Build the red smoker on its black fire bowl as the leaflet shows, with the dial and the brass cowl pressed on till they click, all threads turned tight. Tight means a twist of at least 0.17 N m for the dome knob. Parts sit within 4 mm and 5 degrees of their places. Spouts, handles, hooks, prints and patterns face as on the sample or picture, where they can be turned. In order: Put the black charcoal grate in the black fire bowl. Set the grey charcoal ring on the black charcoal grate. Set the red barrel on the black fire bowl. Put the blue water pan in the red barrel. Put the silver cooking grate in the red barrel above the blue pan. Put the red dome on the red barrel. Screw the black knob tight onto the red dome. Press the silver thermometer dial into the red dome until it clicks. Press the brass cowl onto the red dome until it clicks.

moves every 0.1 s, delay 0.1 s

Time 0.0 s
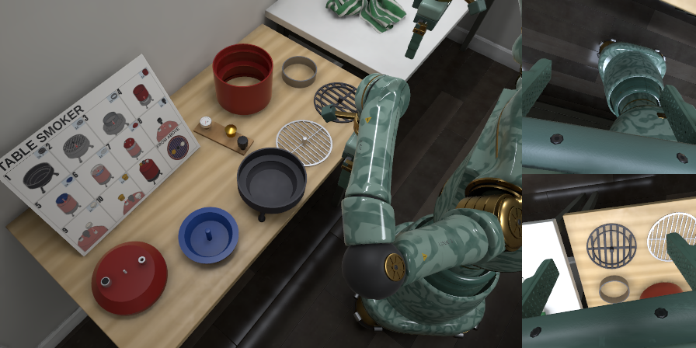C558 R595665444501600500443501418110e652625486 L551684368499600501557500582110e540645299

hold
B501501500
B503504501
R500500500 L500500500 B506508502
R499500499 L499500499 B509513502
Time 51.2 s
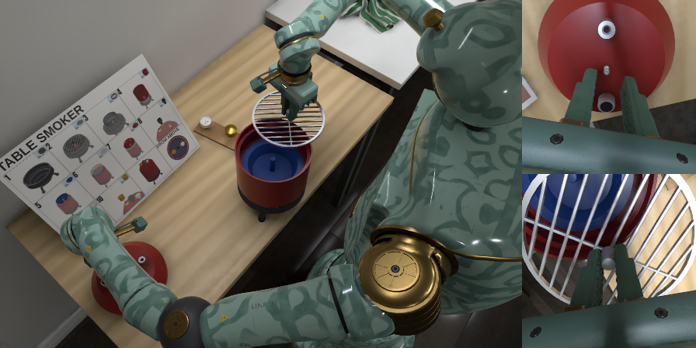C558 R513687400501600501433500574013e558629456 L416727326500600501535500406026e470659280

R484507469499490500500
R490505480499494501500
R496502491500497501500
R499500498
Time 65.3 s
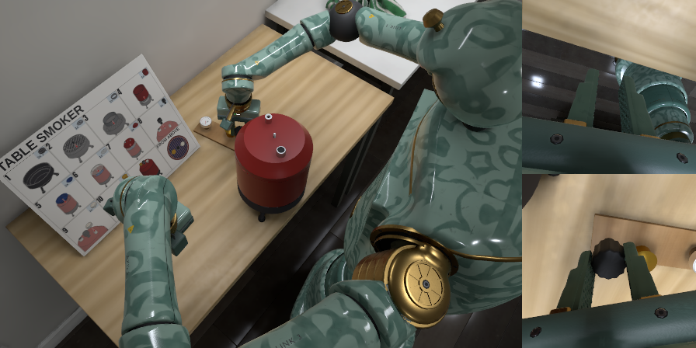C558 R484731427500600500401500511030e549652447 L455686319500600500559500581022e477623252

R489448500500487499500
R494447496500487500500
R499448492500487500500
R502449489500487500500
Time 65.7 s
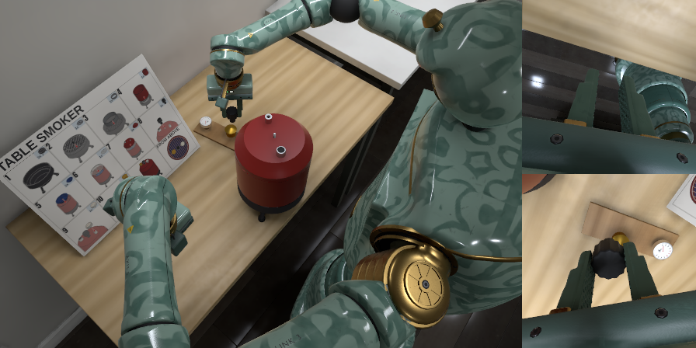C558 R480706426500600500401500489030e547635447 L455686319500600500559500581022e476623252

R506449486500487500500
R509451483500487500500
R513453479500487499500
R517456475500486499500
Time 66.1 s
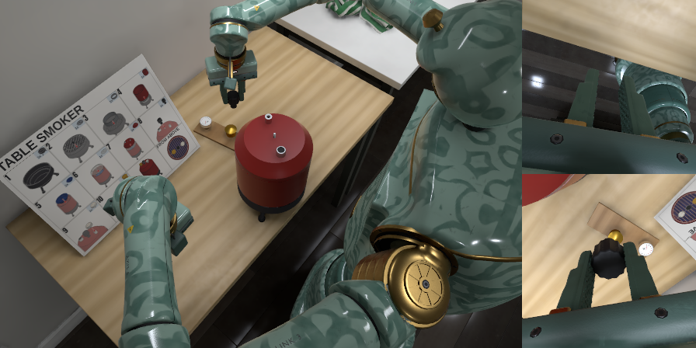C558 R483688420499600501404499472030e549625448 L455686319500600500559500581022e476623252

R521461471499486499500e506480500
R524466467499487500500e506481499
R527474464500487500500e505483498
R530483461500487499500
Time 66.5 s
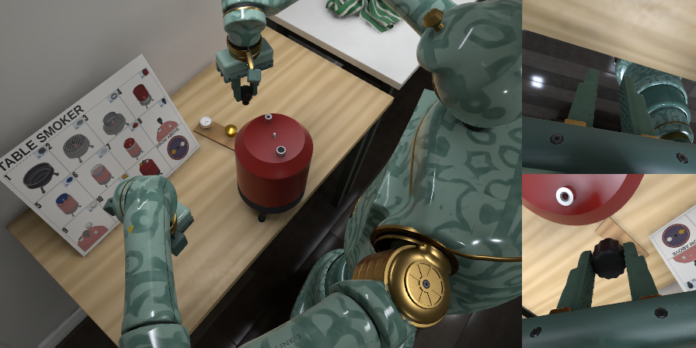C558 R492672407499600500412499453030e552614448 L455686320500600499559500581022e477623252

R530493460500488499500
R529502462500489500500
R522505471499491500500
R514505482499494499500
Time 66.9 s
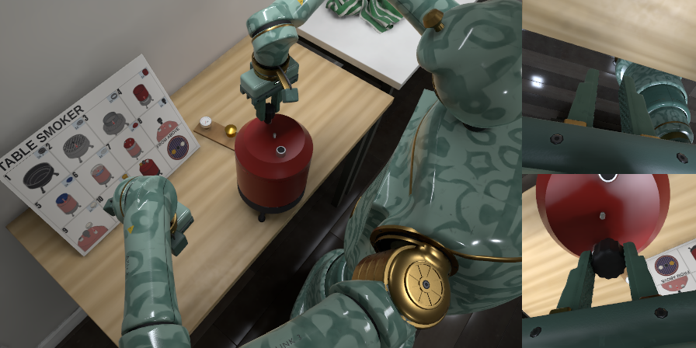C558 R505670390499600501422500437030e551611445 L455686319500600500559500581022e476623252

R507503492
R502501497
hold
hold
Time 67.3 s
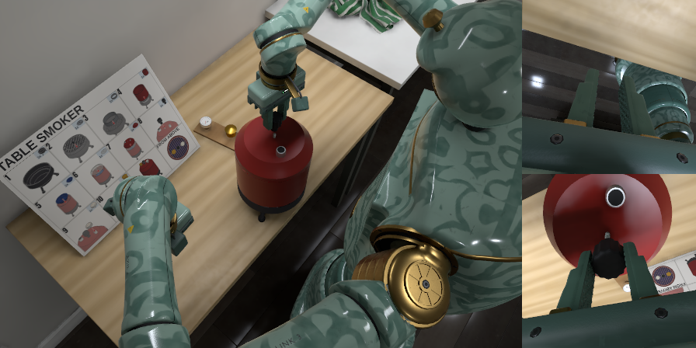C558 R506670387500600500423500436030e550611445 L455686319500600500559500581022e476623252

R501505500
R502509501
R502510501
R501510500
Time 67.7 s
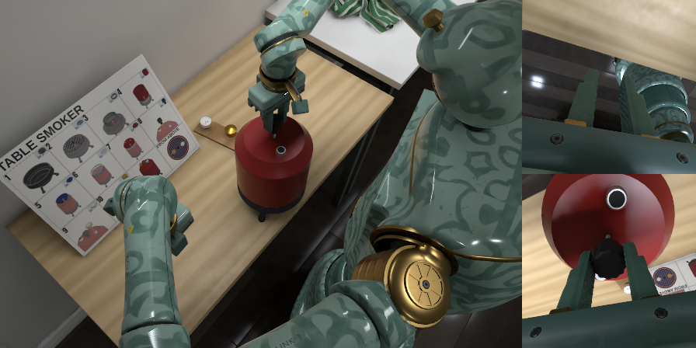C558 R506673388500600500423500436030e550612445 L455686319500600500559500581022e477623252

R500512500
R500512500
R501508500
R501502500500500501500
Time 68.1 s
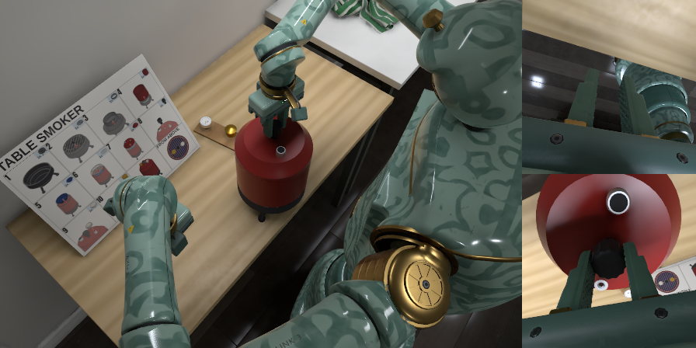C558 R506678388500600500423500436030e549615446 L455686319500600500559500581022e477623252

hold
hold
R500504500500508500500
R500506500500518500500
R500506500500533500500
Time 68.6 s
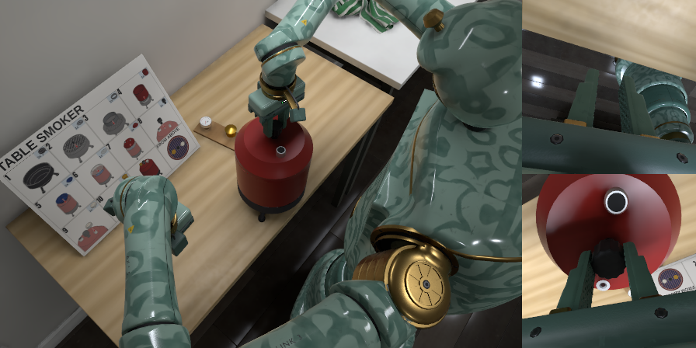C558 R507678388500600500416500446030e549616446 L455686319500600500559501581022e476623252

R500506500499546500500
R500506500499551500500
R500506500500552500500e498516503
R500506500499553500500
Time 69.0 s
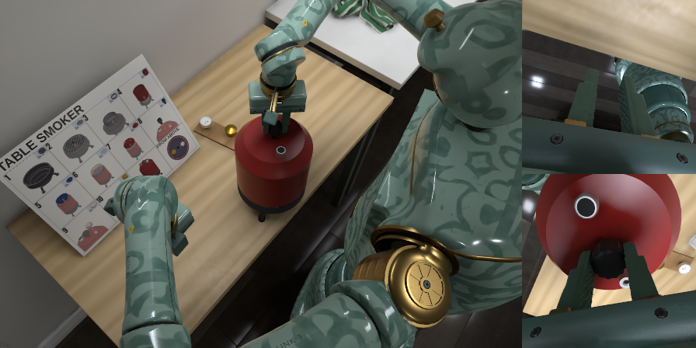C558 R507678388500600500401500514030e549619446 L455686319500600500559500581022e476623252

R500506500499553500500
R500506500499553500500
R500506500499553500500
R500506500499552500500
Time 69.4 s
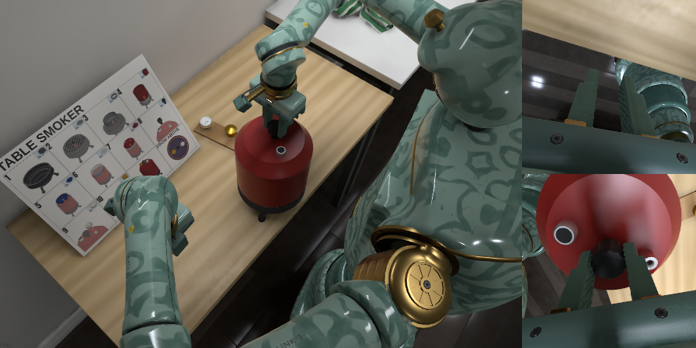C558 R507678388500600500432500573030e548623447 L455686319500600500559500581022e477623252

R500506500499552500500
R500506501499553500500
R500506501499553500500e499520502
R500506501499553500500
